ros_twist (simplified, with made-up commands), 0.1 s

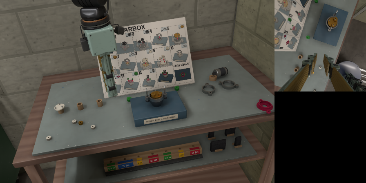R 588 -324 159, 0 -2 -100, -98 -19 0, 28. Camera -162 -364 637, 82 -6 -56, -15 -98 -11

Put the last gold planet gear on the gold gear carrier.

twist: {linear: {x: 0.014, y: 0.248, z: -0.053}, angular: {x: 0.00, y: 0.00, z: 0.00}}
gripper: {position: 0.028}
